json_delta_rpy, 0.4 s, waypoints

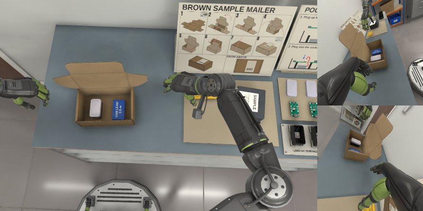R 530 -296 152, 0 0 -100, 46 89 0, 96, tips 15 -12 123, 21 104 125, 4 106 126, -13 107 122, -28 105 102. L 482 201 169, -16 -7 -98, -40 92 0, 28, tips 15 -25 124, 21 -68 125, 4 -68 125, -12 -69 122, -27 -71 109. Base. Camera 214 -229 1014, 31 1 -95, 2 -100 0

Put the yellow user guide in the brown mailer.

{"right": {"position": {"x": 44.2, "y": -54.4, "z": -7.9}, "rotation": {"roll": -0.2, "pitch": -0.1, "yaw": -25.9}, "thumb": {"thumb_x": 0.1, "thumb_y": -0.3, "thumb_z": -0.4}, "index": {"index_x": 0.0, "index_y": 2.0, "index_z": -0.3}, "middle": {"middle_x": 0.1, "middle_y": 0.1, "middle_z": -0.2}, "ring": {"ring_x": 0.1, "ring_y": 0.0, "ring_z": -0.6}, "little": {"little_x": 0.0, "little_y": 0.1, "little_z": -0.1}}, "left": {"position": {"x": -0.2, "y": 0.0, "z": 0.3}, "thumb": {"thumb_x": 0.0, "thumb_y": -0.1, "thumb_z": 0.0}, "index": {"index_x": 0.0, "index_y": 0.3, "index_z": 0.1}, "middle": {"middle_x": 0.0, "middle_y": -0.1, "middle_z": 0.0}, "ring": {"ring_x": 0.0, "ring_y": 0.6, "ring_z": 0.0}, "little": {"little_x": -0.1, "little_y": -0.1, "little_z": 0.0}}}
